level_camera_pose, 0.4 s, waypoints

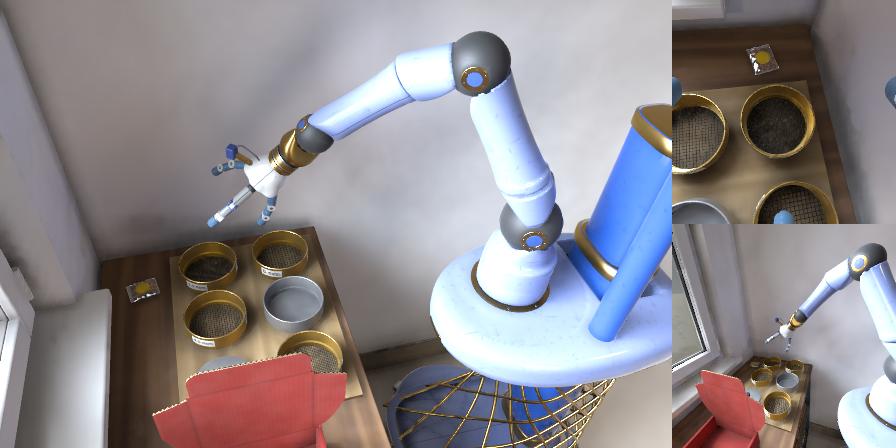R -199 768 887, -69 72 2, 28 24 93, 142, tips 0 -82 147, 71 41 147, -71 41 147. Base. Camera 1005, 2 68 73, 100 -2 0
R450692472431572502528524593142t500500500i500500500m500500500 B500500500

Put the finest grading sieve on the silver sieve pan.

R433723472458590508554518582142
